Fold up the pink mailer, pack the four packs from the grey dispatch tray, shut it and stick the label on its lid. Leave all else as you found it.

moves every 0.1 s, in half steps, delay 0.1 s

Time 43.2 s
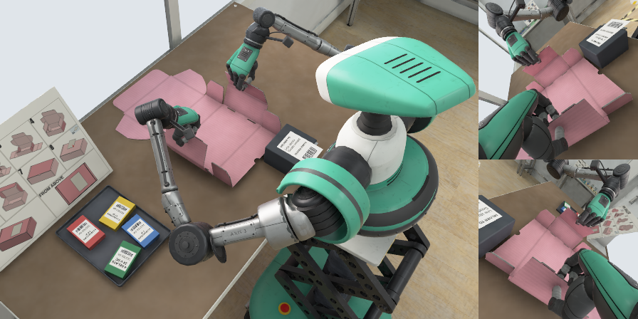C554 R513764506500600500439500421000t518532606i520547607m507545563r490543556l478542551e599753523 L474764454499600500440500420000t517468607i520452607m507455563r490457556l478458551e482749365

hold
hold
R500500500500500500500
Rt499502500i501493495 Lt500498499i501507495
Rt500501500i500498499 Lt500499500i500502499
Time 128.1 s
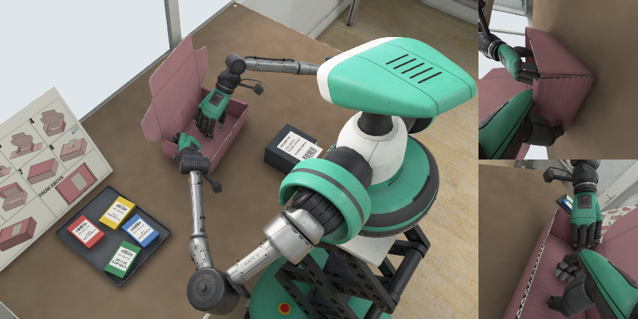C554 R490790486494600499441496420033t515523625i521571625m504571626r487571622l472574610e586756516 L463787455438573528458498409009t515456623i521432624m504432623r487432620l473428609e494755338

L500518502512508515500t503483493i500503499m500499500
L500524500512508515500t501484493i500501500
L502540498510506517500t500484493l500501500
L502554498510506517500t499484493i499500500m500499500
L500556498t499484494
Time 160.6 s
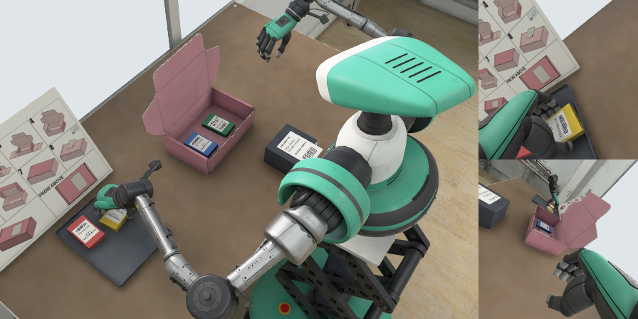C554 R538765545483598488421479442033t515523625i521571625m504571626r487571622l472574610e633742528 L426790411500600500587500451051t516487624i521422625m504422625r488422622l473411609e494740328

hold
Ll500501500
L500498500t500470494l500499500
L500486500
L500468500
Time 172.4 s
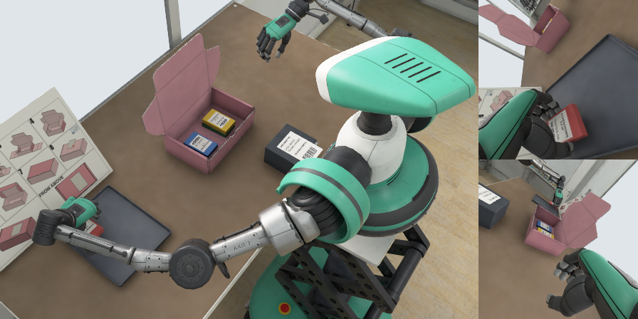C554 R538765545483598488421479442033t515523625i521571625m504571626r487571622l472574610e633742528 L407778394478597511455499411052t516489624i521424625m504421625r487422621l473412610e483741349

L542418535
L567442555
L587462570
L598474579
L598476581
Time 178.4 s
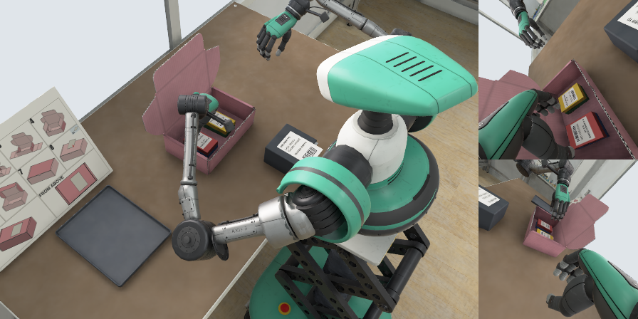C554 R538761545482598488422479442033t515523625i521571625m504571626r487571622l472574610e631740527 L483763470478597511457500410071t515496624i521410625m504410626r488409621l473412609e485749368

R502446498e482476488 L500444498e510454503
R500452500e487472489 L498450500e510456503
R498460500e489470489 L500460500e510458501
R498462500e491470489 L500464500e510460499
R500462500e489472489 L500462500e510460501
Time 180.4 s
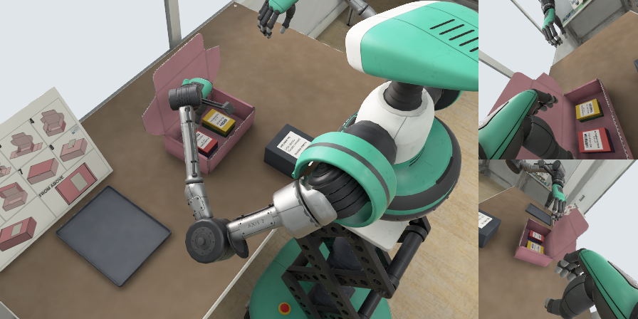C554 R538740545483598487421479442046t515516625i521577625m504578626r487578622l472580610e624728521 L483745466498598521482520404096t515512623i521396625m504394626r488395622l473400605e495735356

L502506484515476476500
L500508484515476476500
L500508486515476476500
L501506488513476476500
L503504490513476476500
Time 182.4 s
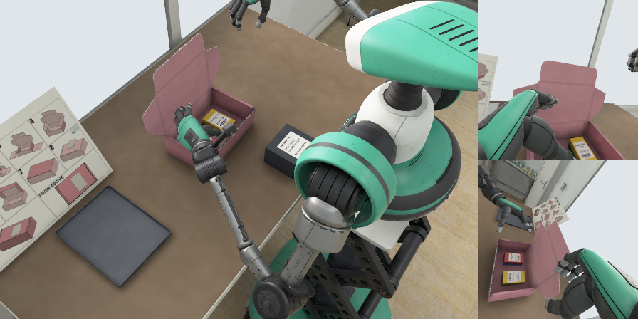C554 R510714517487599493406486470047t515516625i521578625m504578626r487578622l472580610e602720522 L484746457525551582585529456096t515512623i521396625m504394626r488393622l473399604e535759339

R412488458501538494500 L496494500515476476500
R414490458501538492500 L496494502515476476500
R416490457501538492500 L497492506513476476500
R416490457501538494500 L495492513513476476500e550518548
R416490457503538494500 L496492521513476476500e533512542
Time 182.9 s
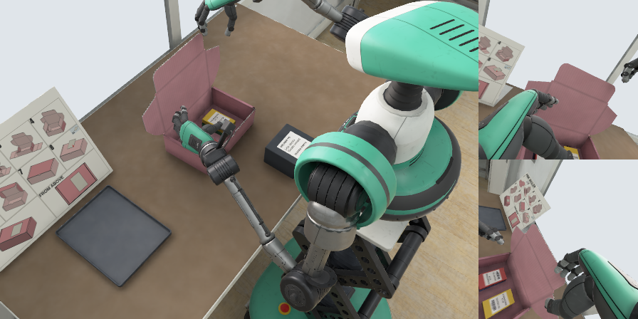C554 R488711506493600497400493504047t515516625i521578625m504578626r487578622l472580610e581711514 L482744458515535592597512480096t515512623i521396625m504394626r488393622l473399604e551765350

R416490457503538494500 L501494542512480480500e516510548
R414492458501538494500 L508494566509486487500e499510559
R408498469501534494500 L512496581505492493500e476506555
R403506483501526494500 L512496585e459500545
R409526499502516496500e446438422 L507498576e450496536
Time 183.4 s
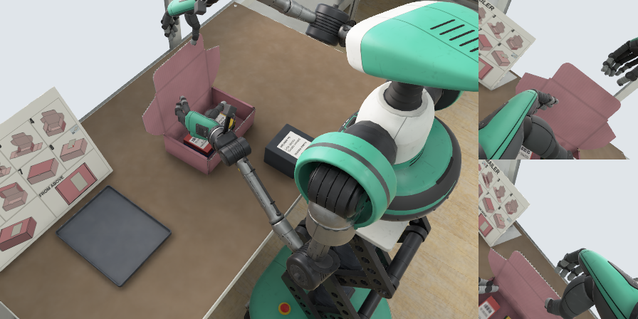C554 R464708496499600499407499536047t515516625i521578625m504578626r487578622l472580610e561697496 L483742474507526596600500493096t515512623i521396625m504394626r488393622l473399604e548767364

R423546511e464446434 L497500563e447494528
R455562515e487484473 L489502546e448492520
R487566508e505516511 L486502532e455490511
R500548504e511522521 L490502517e472494505
R502520504
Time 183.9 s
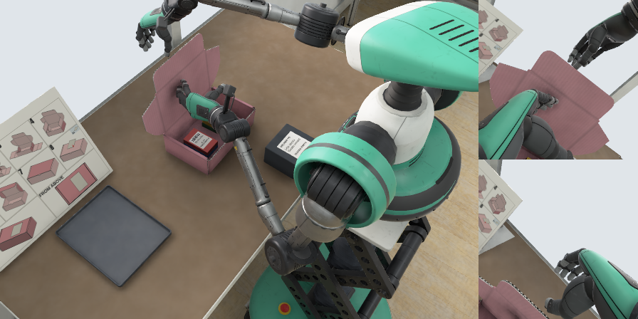C554 R451721498500600500409500541047t515516625i521578625m504578626r487578622l472580610e557692489 L482742487507526596600500493096t515512623i521396625m504394626r488393622l473399604e537765369

hold
hold
hold
hold
R514500496e513500523
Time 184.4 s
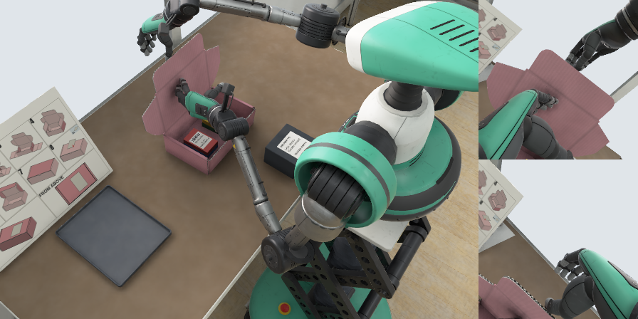C554 R452722498500600500409500541047t515516625i521578625m504578626r487578622l472580610e557693490 L482742487507526596600500493096t515512623i521396625m504394626r488393622l473399604e537765369

R527500489e527504541
R536500484e525508543 Lm500499499
R540502479e525510539 Li500497499
R539508475 Li500495498
R541516473t500496499 Li500494498
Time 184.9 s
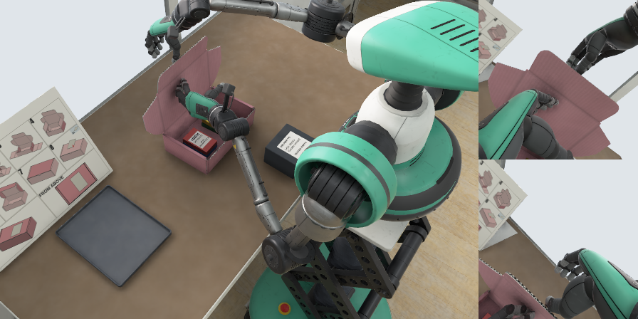C554 R459722494500600501409499541043t515520625i521578625m504578626r487578622l472580610e564695500 L482742487506526596600500493096t515512623i521399626m504395625r488393622l473399604e537765368

R537528475t500494499 Li500493497m500498500
R532538478t501490500 L496504502i500491497m500497500
R522540485t500488501 L498528498i500491497e494498485
R515538490t501487502 L497556494i500490496e503500473
R507538493t500485502 L497572492i499490496e513502474
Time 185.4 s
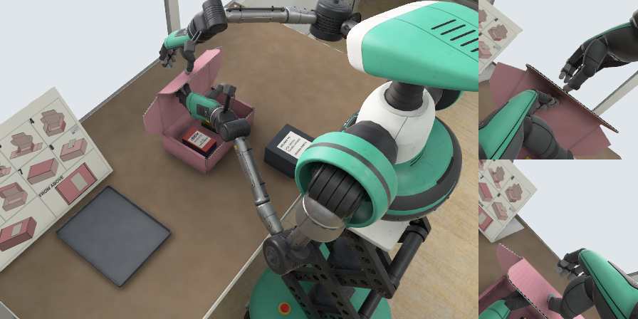C554 R467729489500600500409499541040t516523623i521578625m504578626r487578622l472580610e569701506 L482745486506526596600501493096t515512623i522397625m504394625r488393622l473399604e538765366

R504538496500500500500t500485501 L498570484i499490496
R500538500t500488501 L491546455m500501500
R496538504 L481518422
R493536507t499498500 L477500404
R491532507t498503500 L476498400i500504502
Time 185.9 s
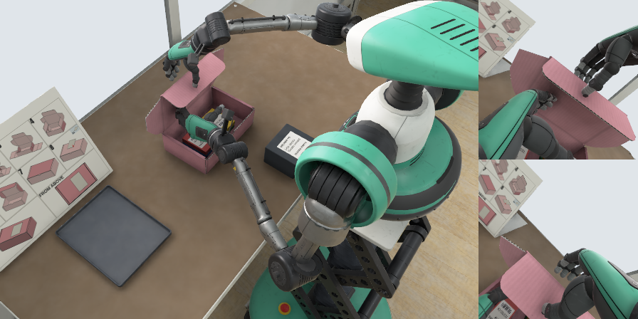C554 R468738488500600500409500541057t517506625i521578625m504578626r487578622l472580610e570705506 L480757474506526596600500493096t515512623i521388621m504393625r488393622l473399604e539763350

R493522505t498505500 L474494402i500506503e478458400
R495514505t498507500 L469490407
R493514509t499507500 L465486409i500503501
R492518515t499507500 L461484410
R490520517t500506500 L459482412
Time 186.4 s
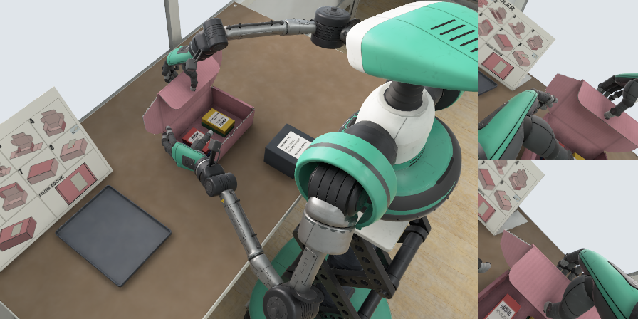C554 R466742489500600500409500541051t515512624i521578625m504578626r487578622l472580610e569706505 L472755448506526596600500493096t515512623i521394624m504393625r488393622l473399604e534750324

R492520517t499505500 L462482420
R495514511t499504500 L478488450
R497508506 L492496483
hold
hold
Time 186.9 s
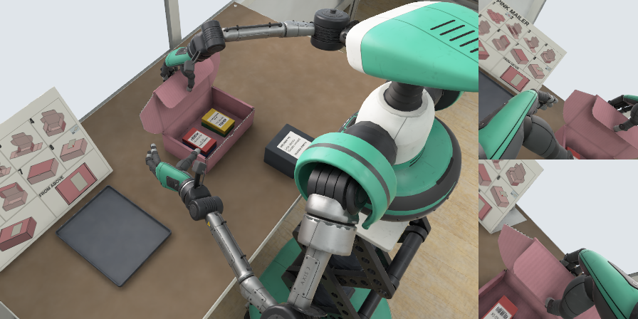C554 R465745491500600500409500541046t515517624i521578625m504578626r487578622l472580610e569707505 L466752434507526596600500493096t515512623i521394624m504393625r488393622l473399604e532739315

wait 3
Rt499500500
hold
hold
Rt500500501i500495500m500494499r500495500l500497500 L473494511496516500500t500495501i500510501m500506500r500506500l500506503
Rt500499500 L450486518494528501500t500490501i500516501m500511500r500511500l500511505
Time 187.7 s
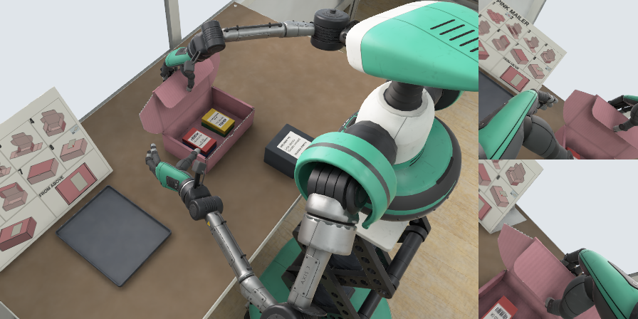C554 R466745491500600500409500541045t515517624i521577625m504576626r487577622l472579610e569707505 L464752435511527596599500489096t515511623i521397625m504395625r488395622l473400605e526736314

Ri500495500m500495500r500495500l500497500 L449484512494524503500t500488501i500515501m500512500r500512500l500511504
Ri500496500m500496500r500495500l500497500 L464492504496514500500t500487500i500512500m500512500r500512500l500511502
Ri500496500m500496500r500495500l500497500 L478492505496510500500t500488500i500513500m500512500r500512500l500506501
Rt500501500i500496500m500495500r500495500l500497500 L485492506496510500500t500488500m500512500r500512500l500505500
Ri500496500m500495500r500495500l500496500 L480492502498510502500t500489500i500505500m500511500r500511500l500505500
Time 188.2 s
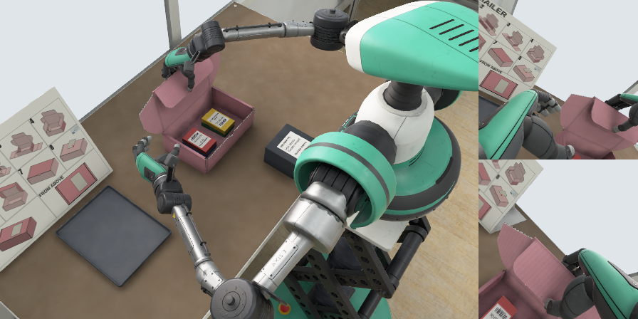C554 R465745491500600500409500541039t515515624i521569625m504568625r487569622l472574610e569707505 L456749438526530592596500473059t515491624i521420625m504415625r488415622l473416609e506713316

Ri500496500m500495500r500495500l500496500 L476494501498508502500t500496500i500502500m500505500r500505500
Ri500501500m500495500r500495500l500496500 L476496501498508500500t500497500m500504500r500503500
Ri500501500m500495500r500495500l500495500 L476494503498510500500t500498500i500502500m500501500
Rm500498500r500495500l500495500 L472490503496514500500t500501500i500501500
Rt500510499i500495499m500499499r500498500l500493500 L471492507496516500500t500497500i500502500m500501500
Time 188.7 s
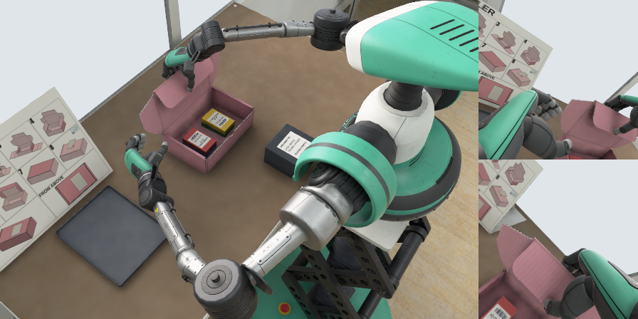C554 R465745491500600500409500541037t515514624i521568625m504562626r487561622l472567610e569707505 L450748439534532588593501463048t515485624i521423625m504422625r488421622l473420609e499705321

Rt500511499 L471492509496516500500t500499500i500499500
Rt500511499i500495499m500498499r500499500l500496500 L477494507496512500500
Rt500510499i499495499m500496499 L488496503496506500500
Rt500510499i499494499m500495499r500498500l500498500
Rt500511499i500493499m500495499r500498500
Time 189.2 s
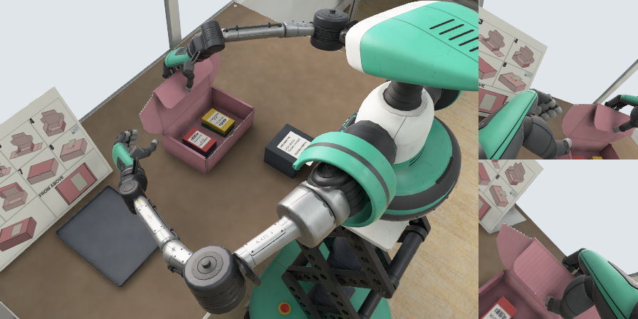C554 R465746492500600500409500541028t515520624i521565625m504561625r487559622l472561610e569707505 L446747440542535584589500455047t515484624i521422625m504422625r488421622l473420609e496705325

Rt501512498i500493499m500495499r500498500l500498500
Rt501513498i500492499m500494499r500497500l500497500
Rt500513497i499491498m500494498r500497500l500497500
Rt500513497i499490497m500493498r500497500l500497500
Rt500512497i500491497m500493498r500497500l500497499
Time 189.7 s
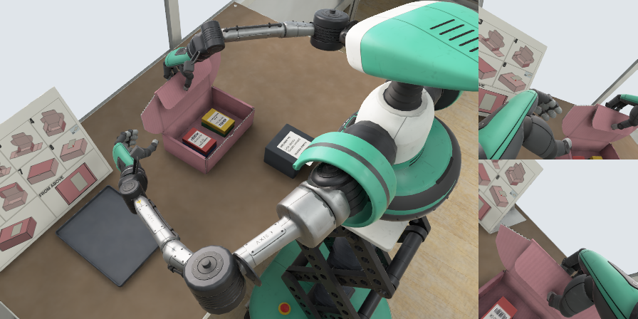C554 R465746492500600500409500541016t515527623i521559625m504556624r487555622l472557610e569707505 L446747440542535584589500455047t515484624i521422625m504422625r488421622l473420609e496705325

Ri500492498 L502498502
Rt500510498i500492498r500498500l500498500
Rt500510498m500496499r500498500l500498500
Rt500511498i499492498m500495499r500497500l500497500
Rt500511498i499492498m500495499l500497500
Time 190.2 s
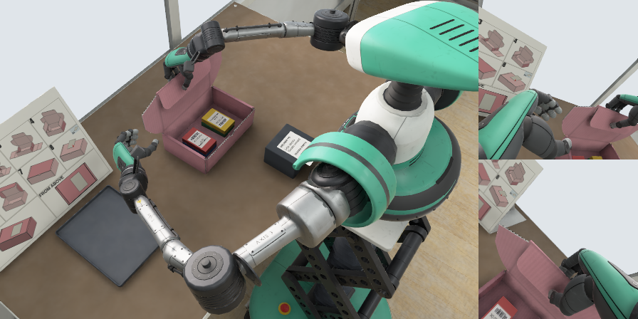C554 R465746492500600500409500541008t515531623i521556624m504553624r487551622l473553609e569708505 L446747440542535584589500455047t515484624i521422625m504422625r488421622l473420609e496705325

Ri500492498m501495499r500497500
Rt501512496i500491497m501495498l500498500
Rt501510497i500493497
Rt500506498i499496498m500498499 L489496505500504500500t500496500i500504500m500504500r500504500l500503500
Rt500501500i500499500m499500500r500501500l500501500 L457490527498518502500t500495500i500505500m500505500r500505500l500505500
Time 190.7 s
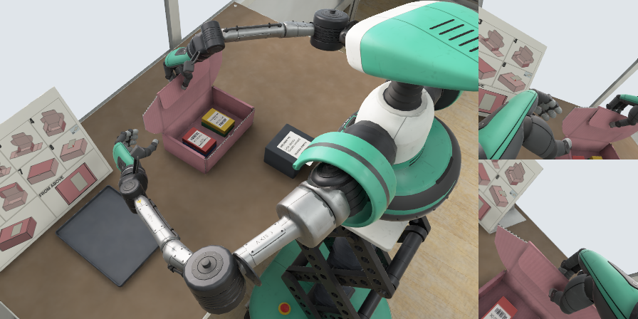C554 R465746492500600500409500541005t515532623i521553624m504550624r487549622l472550609e569708505 L445746441543535583589500454045t515483624i521423625m504423625r488422622l473421609e495705326

Rt500499500i500501500m500501500r500502500l500502500 L436486540494526503500m500505500r500505500
Rt500499500i500502500m500502500r500503500l500503500 L457490529494518501500t500499500i501500500m500501500r500504500l500504500
R500494502t500499500i500502500m500502500r500503500l500503500 L485496510t500494499i500503500m500502500
R506472497t499499500i500502500m500502500r500503500l500503500 Lt500498500
R508446497t499495500i500508500m500509500r500508500l500507500 Lt500494499m500502500
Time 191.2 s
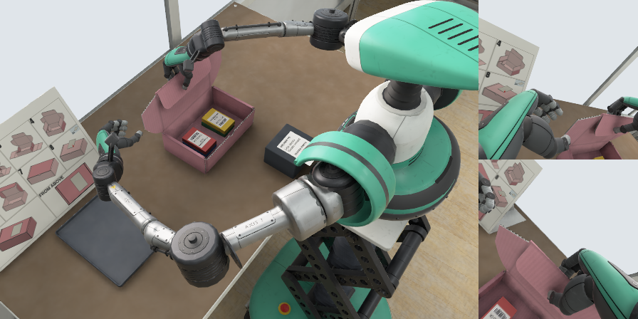C554 R465744492500600500409500541016t516526624i521559625m504555626r487552622l473554609e569707505 L437745446553538576582499443033t515477624i521429625m504428625r488428622l473427609e489706337

R510424503t499491499i500513499m500518499r500518500l500516500e503462510 Lt500501500i501500500
R516416516t499491499i500514499m500519499l499512500 Li501500500
R529416537494502503500t500495500i500508500m500509500r500511500l500512500
R541428556487504506500t500501501i500501501m500500501 Li499500500
R554458578477508511500t500505501
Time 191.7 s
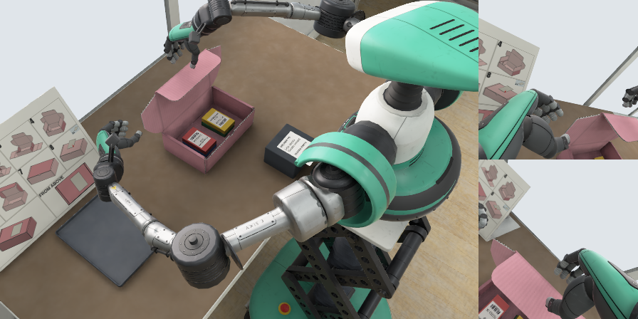C554 R471723498497600496409499542040t515518624i521573625m504573625r487571622l473572609e574699511 L437745446552538576583500444033t515477624i521429625m504429625r488428622l473427609e489706337

R563488591472512515500i500498500m500498500l500502500
R566502597468514516500t500503500e597532555
R566506597468514516500e596528545
R561510590468512518500e593532533
R554518578466510518500e583534522
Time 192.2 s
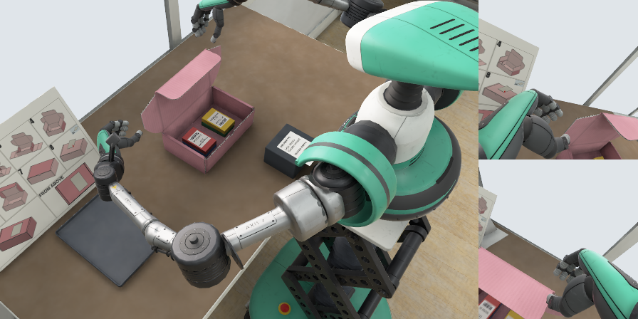C554 R488722521479593470415498553034t515522625i521571625m504571625r487571622l473574609e599707524 L437745446552538576583500444033t515477624i521429625m504429625r488428622l473427609e489706337

R544526565466506518500
R537532554466504520500
R529538543466504520500
R525542537466502520500
R522544532466500522500
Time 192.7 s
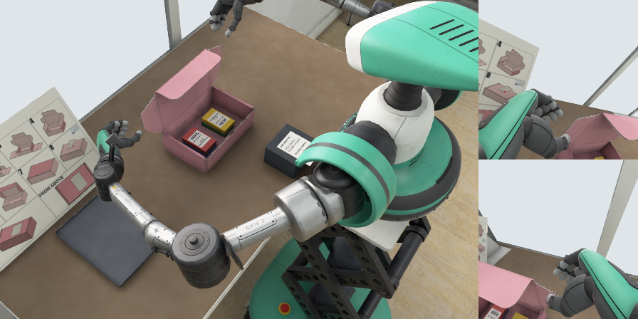C554 R496730534462574445417500556034t515522625i521571625m504571625r487571622l473574609e614717525 L437744446552538576583500444033t515477624i521429625m504429625r488428622l473427609e489706337

R520546530468500522500
R519548528468502520500
R517550526466502522500
R517550526466500522500
R517544522472500519500
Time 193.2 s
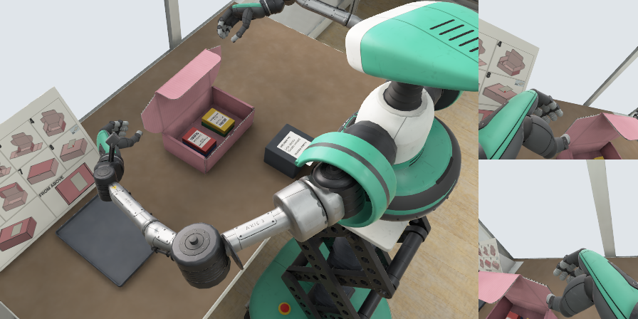C554 R501742541450545427417500557034t515522625i521571625m504571625r487571622l473574609e618729520 L437745446552538576583500444033t515477624i521429625m504429625r488428622l473427609e489706337

R510524513483500512500
R502508504
hold
hold
hold
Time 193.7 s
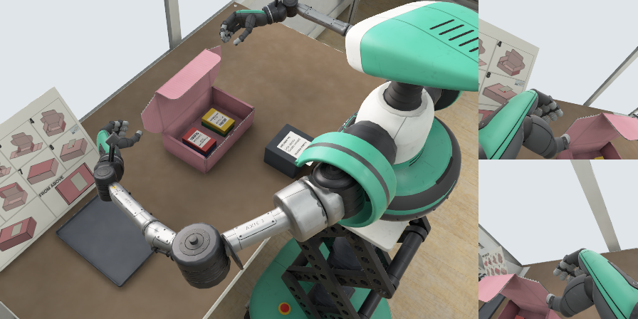C554 R502745542447537424417499556034t515522625i521571625m504571625r487571622l473574609e617733518 L437745446552538576583500444033t515477624i521429625m504429625r488428622l473427609e489706337

hold
R500498498
hold
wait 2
R488498481500502500500 L511500523
R473498463500504500500 L522500548
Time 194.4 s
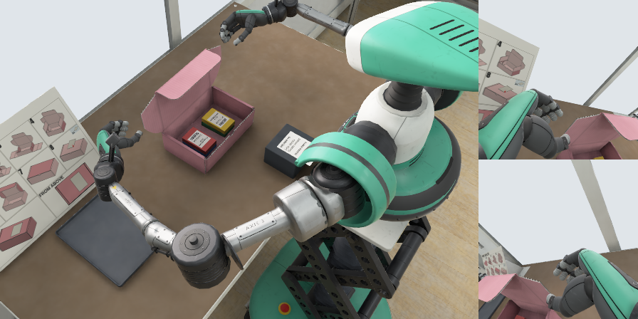C554 R502745542447537424418499557034t515522625i521571625m504571625r487571622l473574609e617733518 L437745446552538576583500444033t515477624i521429625m504429625r488428622l473427609e489706338

R467498456500506500500e502500498 L527500557
R467498458500506500500 L527498555500498500500
R469496457500506500500 L527498557e489492525
R471498457500506500500 L524500554e487486528
R481498474 L516498532e492490517
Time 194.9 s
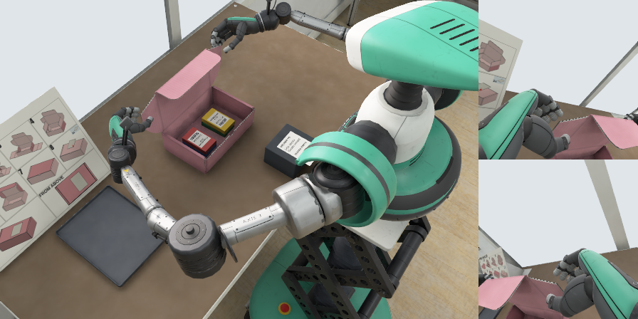C554 R493745530444538426421500561034t515522625i521571625m504571625r487571622l473574609e617734517 L444745461552538577583500444033t515477624i521429625m504429625r488428622l473427609e486705345

R493498491 L505498511e498494504
hold
hold
hold
hold
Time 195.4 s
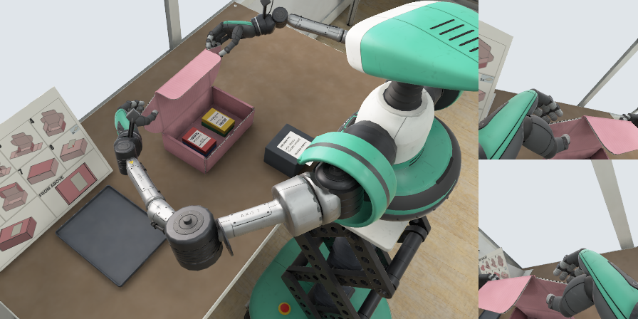C554 R491744528443538427421499562034t515522625i521571625m504571625r487571622l473574609e616734517 L446744464552538577583500444033t515477624i521429625m504429625r488428622l473427609e485705345

L498500498
R500502502
L500500498
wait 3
Rt500505500i500496500m500495500r501494500l500495500 Lt500496500i500504500m500505500r499505500l500505500
hold
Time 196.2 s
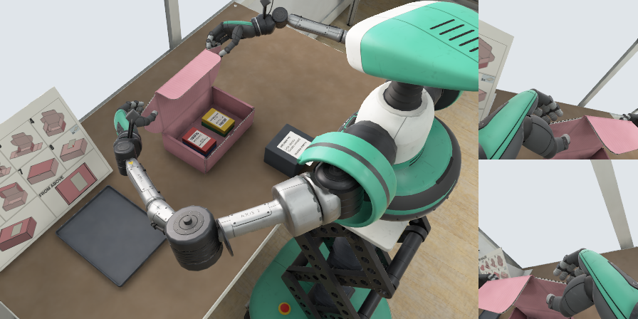C554 R491745528443538427421499562033t515523625i521571625m504571625r487571622l473574609e616734517 L445745464552538577583500444033t515477624i521429625m504430625r488428622l473427609e485705345

Rt500505500i500496500m500495500r500494500l500495500 Li500505500m500505500r500505500l500505500
Rt500505500i500496500m500495500r500494500l500495500 Lt500497500i500505500m500505500r500505500l500505500
Rt500505500i500496500m500495500r500494500l500495500 Lt500497500i500505500m500505500r500505500l500505500
Rt500505500i500496500m500495500r500494500l500495500 Li500505500m500505500r500505500l500505500
Rt500505500i500496500m500495500r500494500l500495500 Lt500497500i500505500m500505500r500505500l500505500
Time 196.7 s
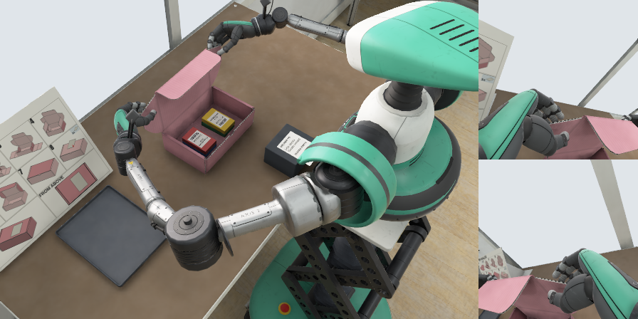C554 R491745528443538427421499562017t515531625i521564625m504562625r488560622l473565609e616734517 L445745464552538577583500444019t515472624i520437625m504438625r487437622l473436609e485705345

Rt500505500i500496500m500495500r500494500l500495500 Lt500497500i501505500m500505500r500505500l500505500
Rt500505500i500496500m500495500r500494499l500495500 Lt500496500i501505500m500505500r500506500l500505500
Rt500505500i500495500m500495500r500495499l500495500 Lt500496500i500505500m500505500r500506500l500505500
Rt500505500i500495500m500495500l500495500 Lt500496500i500505500m500505500r500506500l500505500
Rt500505500i500495500m500495500r500500499l500495500 Lt500496501i500505500m500505500l500505500
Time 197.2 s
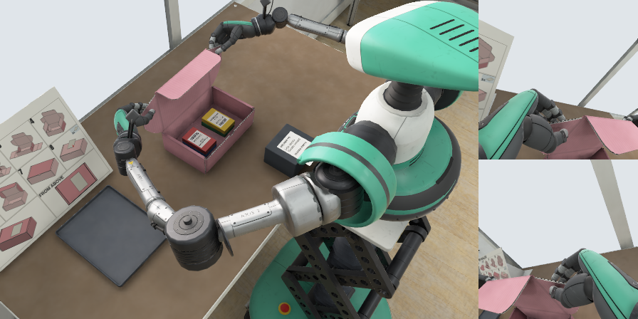C554 R491745528443538427421499562003t515538625i521558625m504554625r487553622l473557609e616734517 L445745464552538577583500444007t516467624i521445626m504446626r487446622l472443609e485705345

Rt500500499i500495500m500499500 Lt499496501i500504500m500501500l500503500
Rt500500499i500495500 Lt499495500
Rt501509497i500498499m500497498l500497500 Lm500501499r500501500l500501500
Rt501515496i499497498m500496498l500497500 Lt501493497i499505498m500503498r500505500l500504500
Rt502519494i499495497m500495498 Lt501488496i499508497m500505498
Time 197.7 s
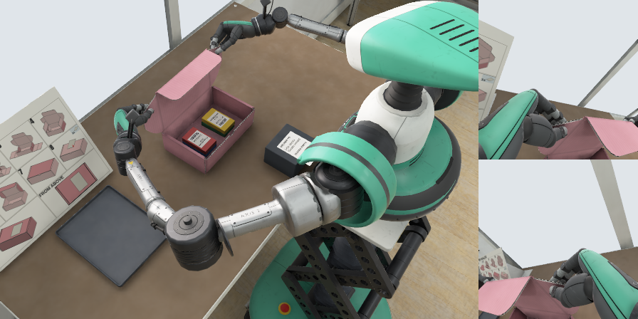C554 R491745528443538427421499562000t515539625i521553626m504553626r487553621l472552610e616734517 L445745464552538577583500444000t515463625i521448626m504448626r487449622l472448609e485705345

Rt501517494 Lt502485494i499510496m500505498r501503498
Ri500493497m501494497l501498499 Lr501504498
Rt501515495 Lt501485495
R505498495500506498500r501499500 L506498497500492500500r500502499
R513498488500518498500 L517498492500482500500r501503499
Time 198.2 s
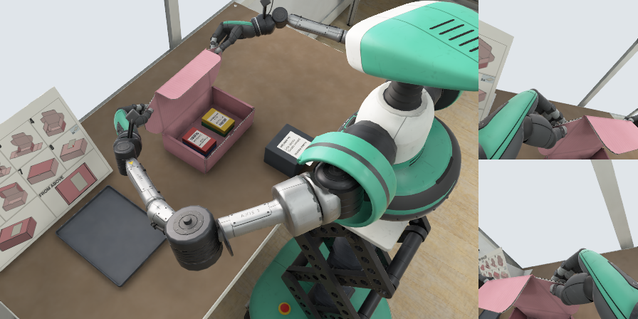C554 R491745528442538428422500563000t515540625i521554625m504553626r488553621l472550609e617733517 L445745464550538578584500446000t515462624i521449626m504449625r487451622l472451609e486705345

R518498480500526500500 L527498489500476500500
R518498478500526500500 L529498491500474500500
R514500478498524500500 L528500495500476500500
R509500475498524500500 L526500499500476500500e512510479
R507500471498524500500e519538476 L529500503500476498500
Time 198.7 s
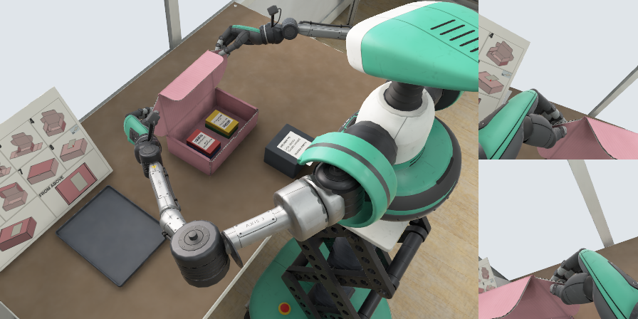C554 R495745525427538444439499579000t515541625i521555625m504553626r488553621l472550609e629729520 L450744461530538587594501467000t515462624i521449626m504449625r487451622l472451609e489704336

R507500473498526500500e511570452 L533502504500476498500
R507502471498530500500e503586437 L535504508500472500500e513542492
R506502469498536500500e493592424 L537504510502468500500e512548499
R505504471498540500500 L540506511502466500500e505542509
R503506473498540500500 L538506514500464500500e499538522
